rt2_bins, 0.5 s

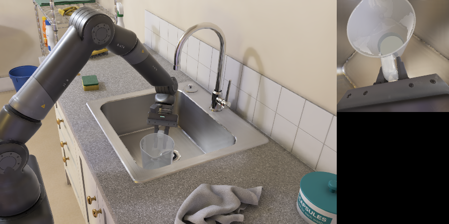R 561 40 97, -31 -43 -85, -81 58 1, 22. Camera 105 -851 830, 41 76 -51, 89 -46 3

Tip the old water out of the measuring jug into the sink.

0 121 163 153 175 96 152 254
